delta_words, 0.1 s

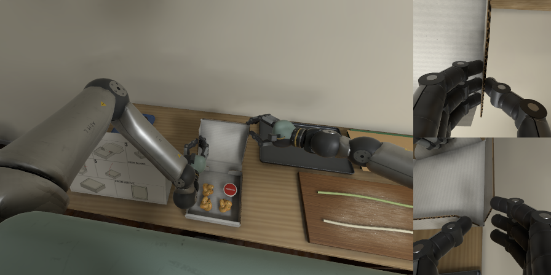R 173 504 403, -68 43 59, 2 -80 61, 23, tips 0 -21 144, 23 19 147, 0 19 146, -23 16 146. L -33 589 395, 15 16 98, -99 -4 16, 0, tips 0 9 145, 23 -6 146, 0 -5 146, -23 -5 146. Base. Head 9 54. Camera 748, 0 81 58, 100 0 0

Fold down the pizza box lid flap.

R right 42 down 30 away 1 tipaway 1 ccw 12 tipleft 6 open 26t500484501i500514500m500513501r500515501 L away 1 tipaway 0t500475487i500512495m500520488r500520489 B500500500
